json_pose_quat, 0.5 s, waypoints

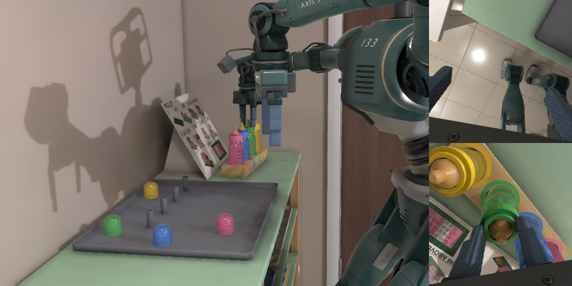R 333 -724 159, 1 0 -100, -68 73 0, 37. L 366 275 292, 0 0 -100, 0 -100 0, 110. Base. Camera 484 1285 468, -1 -98 -19, -100 2 -3
{"right": {"position": [0.333, -0.724, 0.159], "rotation": [0.002, -0.364, 0.931, -0.002], "gripper": 0.037}, "left": {"position": [0.366, 0.275, 0.292], "rotation": [0.001, 1.000, 0.001, 0.001], "gripper": 0.110}, "base": [0.000, 0.000, 0.000]}

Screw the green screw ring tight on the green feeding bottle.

{"right": {"position": [0.334, -0.724, 0.150], "rotation": [0.004, 0.175, 0.985, -0.003], "gripper": 0.027}, "left": {"position": [0.367, 0.273, 0.293], "rotation": [0.000, 1.000, 0.001, 0.000]}}
